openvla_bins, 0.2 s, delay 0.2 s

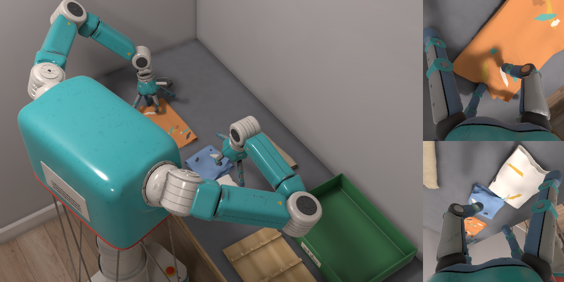R 57 60 1707, -18 42 89, -90 30 -33, 50, tips 0 -32 123, 93 0 111, 0 31 123, -92 0 112. L -225 -131 2039, 12 79 61, 54 46 -70, 42, tips 0 27 123, 95 0 110, 0 -28 122, -95 0 110. Base. Camera 1484, 2 -65 -76

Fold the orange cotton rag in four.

128 128 128 128 128 128 102 128 128 128 128 128 128 128 128 128 128 128 128 131 130 126 128 128 128 87 128 128 128 128 128 128 128 128 128 128 128 128 128 128 128
